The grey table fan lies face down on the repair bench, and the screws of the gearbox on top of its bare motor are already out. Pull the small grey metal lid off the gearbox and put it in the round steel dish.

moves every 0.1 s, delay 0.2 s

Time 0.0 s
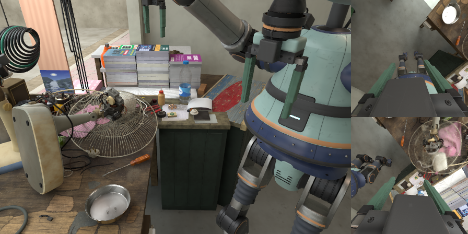C531 R479558495500600500430500572080e505512431 L546563362501600500430501572080e606511324

hold
R499501500
R494503500501502501500
R487507500503506503500
R479513499506510505500e496511490
R470518499507513507500e495516487
R464523498507517509500e493521486
R459527497507520511500e493525484
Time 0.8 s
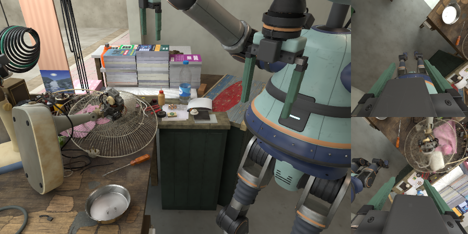C531 R474562495496600505437494577080e504515428 L546563363501600500430501572080e606511324

R456531496507522514500e493529482
R457534496505524516500e494532482
R459537496503526517500e495535483
R462540496502527519500
R467540497500527520500
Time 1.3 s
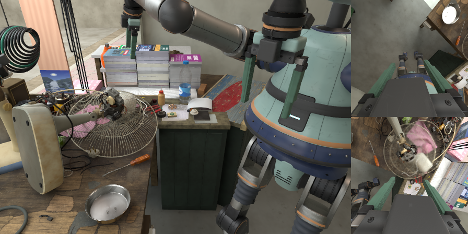C531 R452578494480595522474473593080e499530420 L546563362501600500430501572080e606511324

R473538499498527520500
R479536501497525519500
R485533503496522517500
R490528503496519515500e502528494
R494522503497515512500
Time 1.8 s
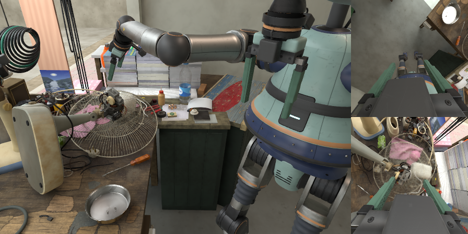C531 R435599493463585537532474591080e498549413 L546563363501600500430501572080e606511324

R497516503498511509500
R499509502498507506500
R500504501
hold
hold
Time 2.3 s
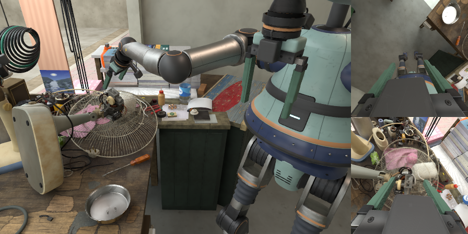C531 R432611495457579544559489580080e499560411 L546563363501600500430501572080e606511324

hold
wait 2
R499506501500501500460
R498513503500501500460
R497517504500500500462
R497518505499500500500
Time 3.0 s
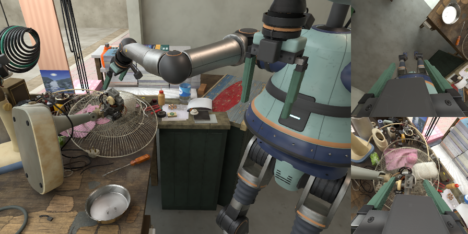C531 R432612495457579544560489579076e499560411 L546563362501600500430501572080e606511324

R498515504
R498511502
R499506501
R500501501
hold
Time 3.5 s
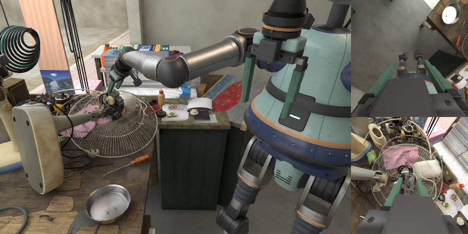C531 R431620498457579543560490579038e498564414 L546563363501600500430501572080e606511324

R500499500500500500487
R500500500
hold
hold
R501500500500500499494
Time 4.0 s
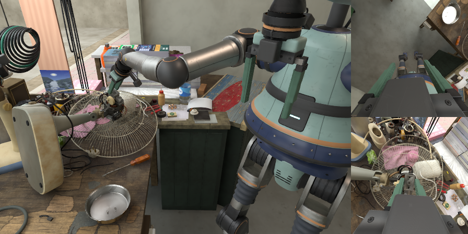C531 R431620498457579543560490579028e498565414 L546563362501600500430501572080e606511324

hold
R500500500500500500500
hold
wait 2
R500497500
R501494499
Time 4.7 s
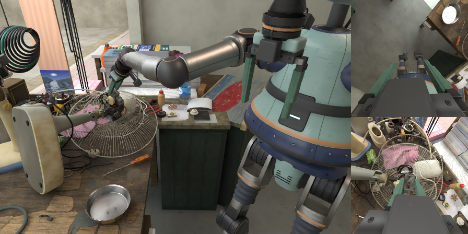C531 R431621498457579543560489579028e497565414 L546563363501600500430501572080e606511324

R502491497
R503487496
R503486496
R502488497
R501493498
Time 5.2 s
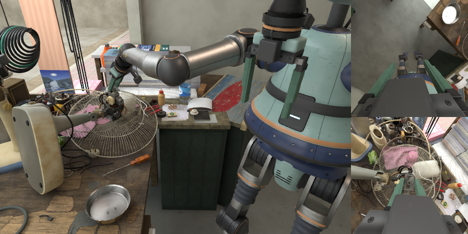C531 R432616496457579543560489579029e498562413 L546563363501600500430501572080e606511324

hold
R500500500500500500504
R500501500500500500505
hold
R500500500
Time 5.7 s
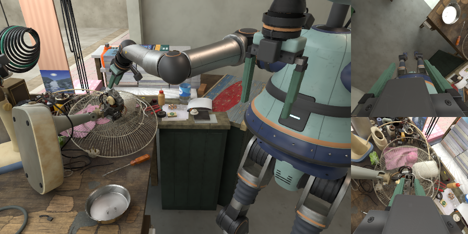C531 R432613496457579543560489579024e499560412 L546563363501600500430501572080e606511324

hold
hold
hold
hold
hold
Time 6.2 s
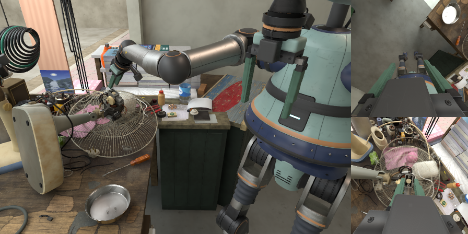C531 R432613496457579543560489579024e499560412 L546563363501600500430501572080e606511324

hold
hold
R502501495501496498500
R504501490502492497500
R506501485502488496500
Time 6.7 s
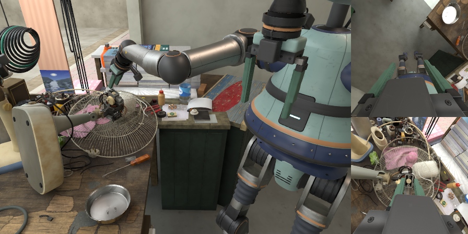C531 R432613496457580543559489580024e499560412 L546563363501600500430501572080e606511324

R508502483503485494503
R508503481503484493500
R508504480503484493505
R508505480503483494500
R509505481504483494503
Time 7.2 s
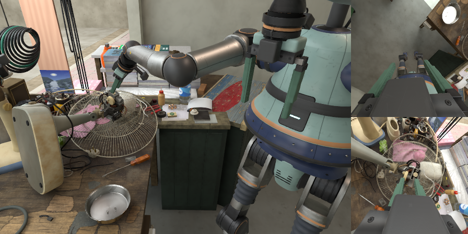C531 R436614486455582535535480591029e502560407 L546563363501600500430501572080e606511324

R509506481504483493500
R508507481503483493503
R508508482503484493500
R508509481503484493504
R508510482503483493500
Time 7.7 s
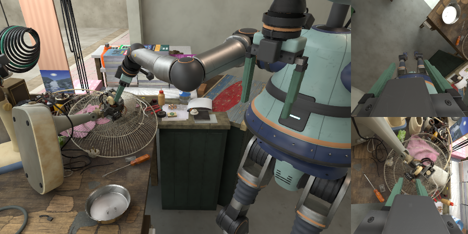C531 R440618476455586526501472596035e507561402 L546563363501600500430501572080e606511324

R508511482503483493503
R507513484504483494500
R507514485504484494503
R507515486503483493500
R505516487503483493503
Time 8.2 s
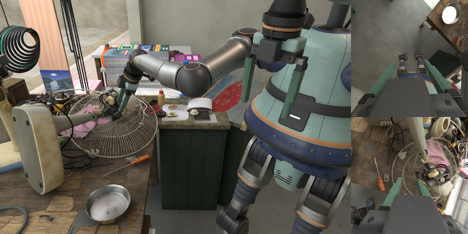C531 R444624466459590518467467589045e511564399 L546563363501600500430501572080e606511324

R505518489503483493500
R504518490503483494503
R503519492503484494500
R503520493504484493500
R503520495504483493500
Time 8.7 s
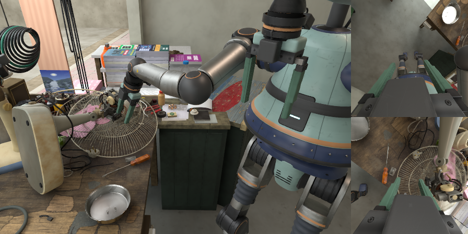C531 R447633460466594511437469571051e513569398 L546563362501600500430501572080e606511324

R503521496503483494500
R502520496503484494500
R502520496503483494503
R502520497503483494500
R502521497504483493500
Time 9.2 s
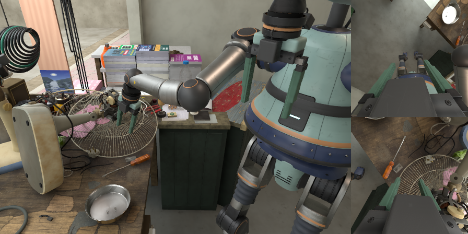C531 R449645457476597508414475545052e512576401 L546563363501600500430501572080e606511324

R502521498504484493500
R502520498503484494500
R502520498503483494500
R501521499504483494500
R501521500504484494500
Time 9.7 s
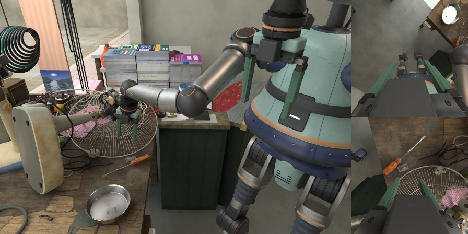C531 R450656455486599507402485514054e511583404 L546563363501600500430501572080e606511324

R501520500503484494500
R500520501503484494500
R500520501503486494500
R500520501502490496500
R500519502501495498500
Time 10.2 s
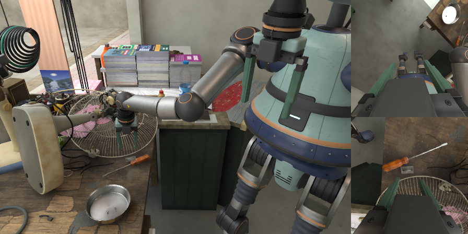C531 R451668456495599511402497482054e511590409 L546563363501600500430501572080e606511324

R500511501500498500500
R500504501
hold
hold
hold
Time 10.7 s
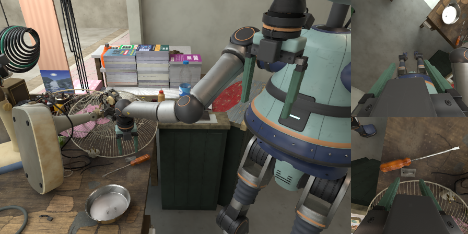C531 R451674456497599511403500475054e510594413 L546563362501600500430501572080e606511324

R502504497500499500500
R505509495500498500500
R505514495500498500500
R503516497
R501513499500499500500
R500509500
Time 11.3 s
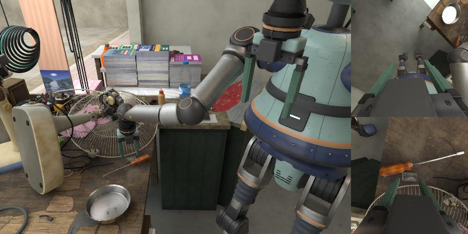C531 R453679455497599511404500473054e512595413 L546563362501600500430501572080e606511324

R500505500
hold
hold
R500500500500500500487
hold
hold
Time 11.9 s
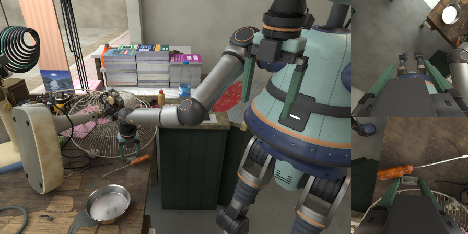C531 R453682454497599511404500472054e512597414 L546563362501600500430501572080e606511324

R500500500
R500500500500500500493
hold
hold
R500498500
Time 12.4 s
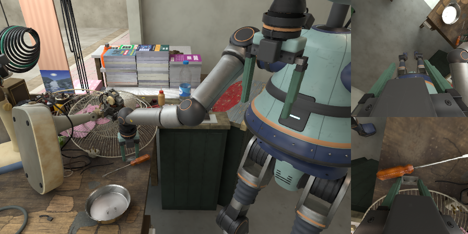C531 R453682455497599511404500472045e512597414 L546563363501600500430501572080e606511324

R500494500
R500488500
R500484500
R500483500
R500484500
R500491500
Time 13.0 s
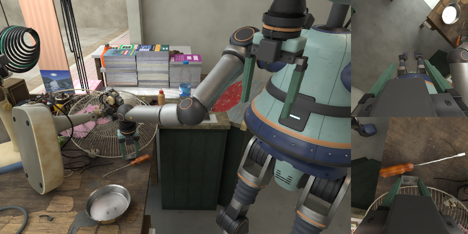C531 R453677455496599511404500472045e512595412 L546563363501600500430501572080e606511324

R500497500
hold
hold
R499495490500498500500
R497489478500495501500
R496485467500492501500
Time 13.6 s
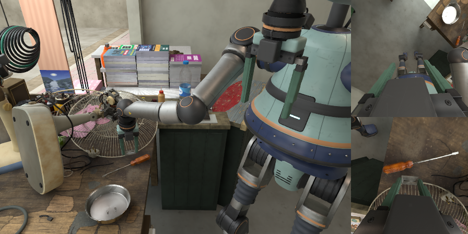C531 R453673455497599511404500472045e512593411 L546563363501600500430501572080e606511324

R495483460500489501500
R494485455500487502500
R493487452500486502500
R493491451499486502500
R494495451499487502500
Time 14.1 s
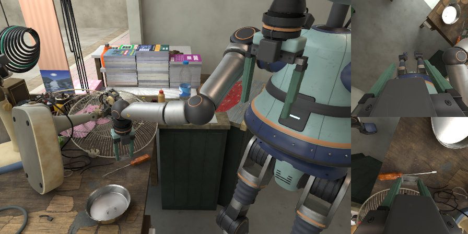C531 R450666436493599510410498456045e518588402 L546563363501600500430501572080e606511324

R493498449499487502500
R493501450499487502500
R493503453500488502500
R495505458500490502500
R496506468499494501500
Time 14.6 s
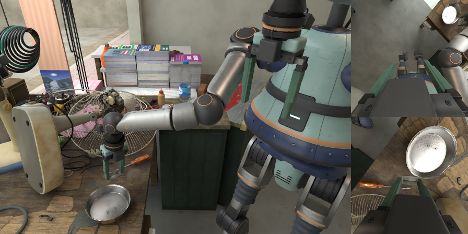C531 R446663409487599507424494435045e522585397 L546563362501600500430501572080e606511324

R497505478
R498503488
hold
hold
hold
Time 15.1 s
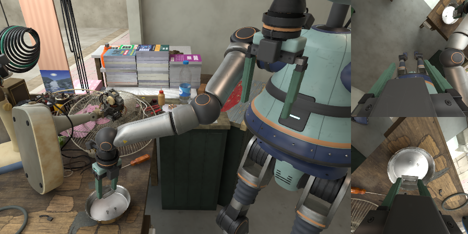C531 R444666393485599505431493428045e520585399 L546563363501600500430501572080e606511324

hold
R501507500
R502514500
R502520501
R501521501
R500519500
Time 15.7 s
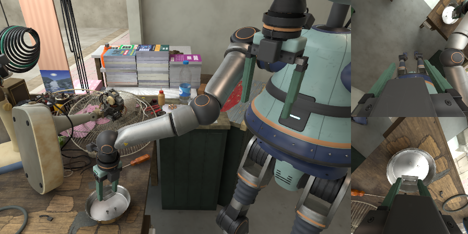C531 R444669393485599505431493428045e520586400 L546563362501600500430501572080e606511324

R500514500
R500509501
R500506500
hold
hold
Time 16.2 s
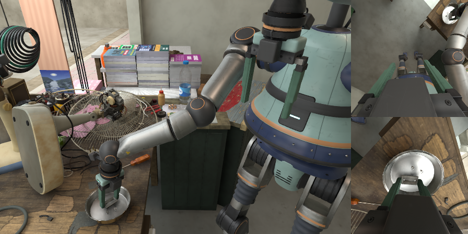C531 R445678393485599505431493428045e518590404 L546563363501600500430501572080e606511324

R500500500
hold
R500500500500500500510
R500500500500500500508
hold
hold
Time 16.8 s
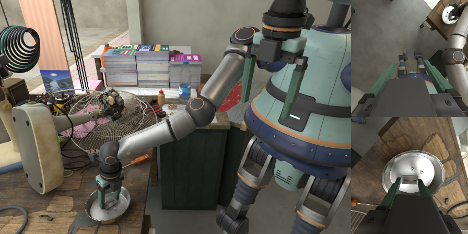C531 R445678393485599505431493428052e517591404 L546563363501600500430501572080e606511324

R500499500
R500492500
R501483500
R503473501
R505469503e515490485
R504480502e511501494
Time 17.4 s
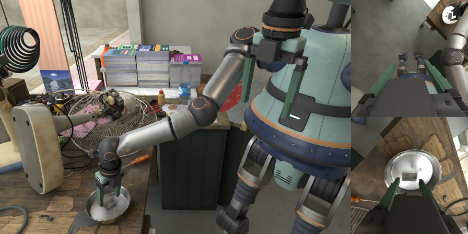C531 R445673393485599505431493428053e519589402 L546563363501600500430501572080e606511324

R501494501e505512504
Re503517508
Re502517509
R500500500e501517511
Re500516512
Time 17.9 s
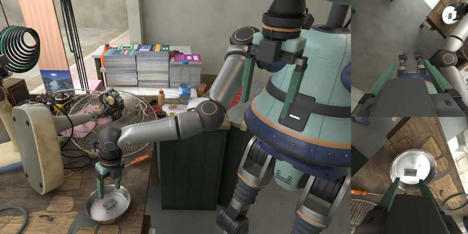C531 R446666394485599505431493428053e524591400 L546563363501600500430501572080e606511324

Re500515512
Re499515513
R500500499e498514514
Re497513515
R504492502500500500507e502511510
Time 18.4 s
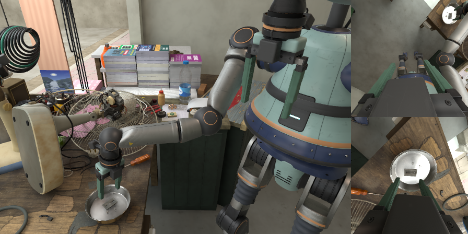C531 R446666394486599505431494428053e524600406 L546563362501600500430501572080e606511324

R509477506e511508500
R512470506
R512474506
R508483505
R503493503
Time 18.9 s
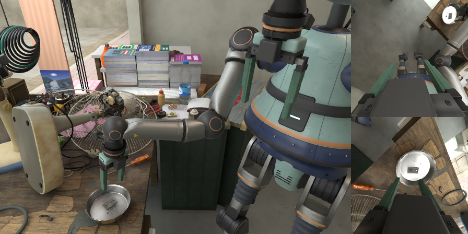C531 R450657396485599505431493428053e527605409 L546563362501600500430501572080e606511324

hold
hold
hold
hold
hold
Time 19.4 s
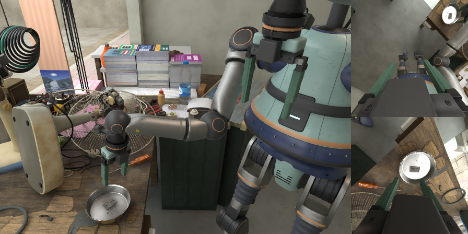C531 R451653397485599505431494428060e529605407 L546563363501600500430501572080e606511324

hold
hold
hold
hold
hold
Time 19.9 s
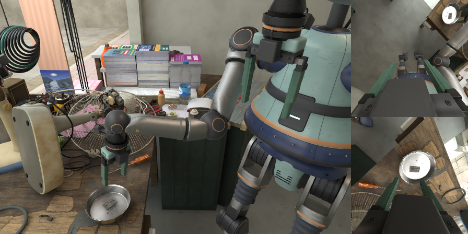C531 R451653397485599505431494428060e529605407 L546563363501600500430501572080e606511324

done
